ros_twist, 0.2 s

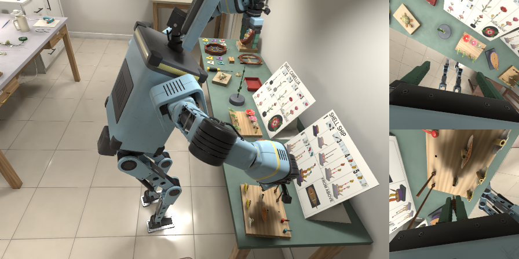R 337 -523 120, 13 30 -94, -98 -9 -17, 10. L 504 81 443, 0 0 -100, 0 -100 0, 110. Base. Camera -170 -936 890, 30 69 -66, 94 -33 8

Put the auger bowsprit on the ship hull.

right_twist: {linear: {x: -0.015, y: 0.158, z: 0.033}, angular: {x: 0.47, y: -0.21, z: -0.47}}
right_gripper: {position: 0.000}
left_twist: {linear: {x: 0.000, y: 0.000, z: 0.000}, angular: {x: 0.00, y: 0.00, z: 0.00}}
left_gripper: {position: 0.110}
cmd_vel: {linear: {x: 0.000, y: 0.000}, angular: {z: 0.00}}
